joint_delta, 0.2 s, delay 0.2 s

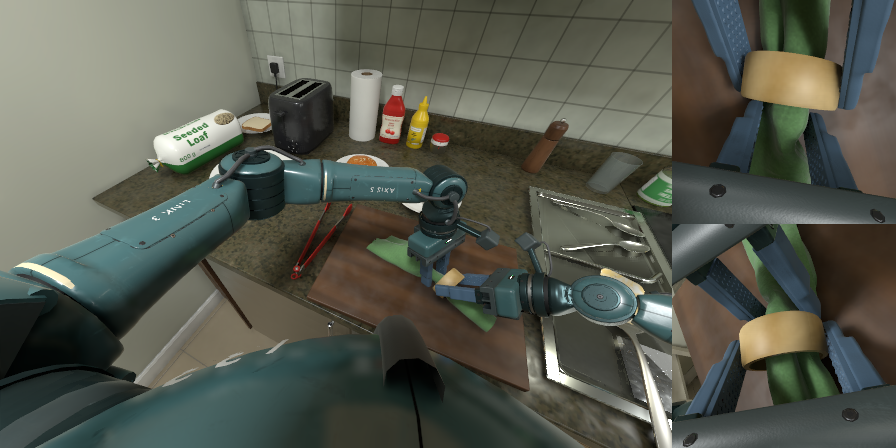R joints 84 70 -118 120 120 -15 151, 395 -155 51, 29 75 -59, 72 -58 -38, 62. L joints 78 -3 -93 69 -85 76 -64, 418 -128 41, -20 -21 -96, -72 70 0, 36. Torso joints 479. Base. Camera 107 18 495, 66 15 -73, 22 -98 0

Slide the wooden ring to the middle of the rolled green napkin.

R504478497489495508516495 L536528525522526537491500
